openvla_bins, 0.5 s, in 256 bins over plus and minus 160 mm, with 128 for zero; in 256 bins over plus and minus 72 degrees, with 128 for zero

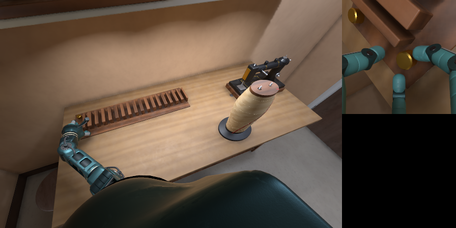R -528 100 796, -32 4 95, 29 95 6, 41, tips 0 -29 152, 25 14 152, -25 14 153. Base. Head -36 54. Camera 747, 0 -59 -81

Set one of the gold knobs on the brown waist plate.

124 128 138 128 128 128 71 128 128 128 128 128 128 128 128 128 128 128 128 128 128
